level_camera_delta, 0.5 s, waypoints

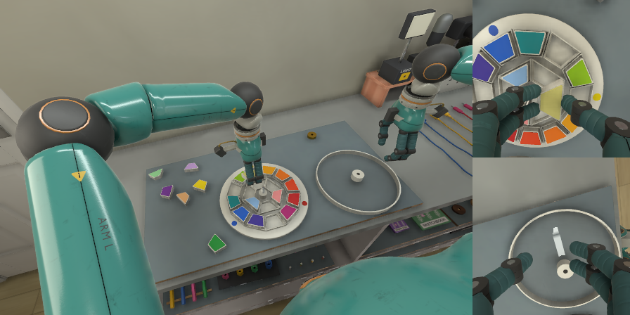R 371 473 435, 0 100 -1, 3 -1 -100, 42, tips 0 -30 146, 12 29 147, -12 29 147. L -6 492 391, 0 100 -1, -25 1 97, 21, tips 0 19 145, 12 -19 146, -12 -20 146. Base. Camera 591, -7 73 68, 100 9 0

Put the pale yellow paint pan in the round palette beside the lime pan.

R500500500500500500500t500500500i500500500m500500500 L523522512501501499485t500492497i500507498m500506498 B500500500
